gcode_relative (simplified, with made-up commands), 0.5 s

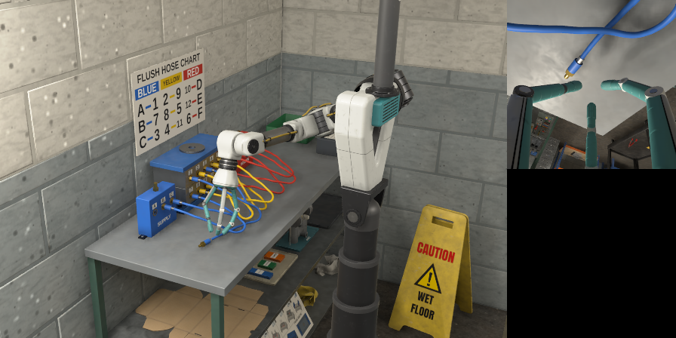R 469 72 62, -5 36 -93, -99 -10 2, 35, tips 0 -24 200, 21 12 200, -21 12 200. Base. Camera -618 1538 1027, 50 -78 -38, -84 -55 1

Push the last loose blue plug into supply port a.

G91 G1 X24.6 Y-6.5 Z-23.4 A0.0 B0.4 C-6.9 S12.1
M100 (thumb) 0.0 2.1 0.0
M100 (index) -2.0 -0.9 -0.6
M100 (middle) 2.0 -0.9 -0.7
